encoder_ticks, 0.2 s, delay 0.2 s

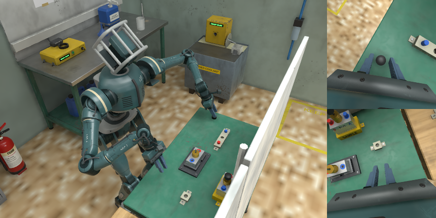R joints 54 45 -41 117 51 -101 -132, 504 -221 996, 50 1 -87, 2 -100 0, 18. L joints 68 82 -83 122 -127 69 72, 436 393 893, 43 19 -88, 40 -92 0, 44. Torso joints 381. Base. Camera 1034 -831 2007, -50 59 -63, 78 63 -3
2664,2557,1578,3384,2624,901,548,18,2826,2977,1105,3437,598,2833,2871,44,381,0,0,2048

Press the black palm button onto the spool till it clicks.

2662,2557,1578,3384,2624,902,548,19,2832,2959,1044,3415,558,2794,2900,44,382,0,0,2048
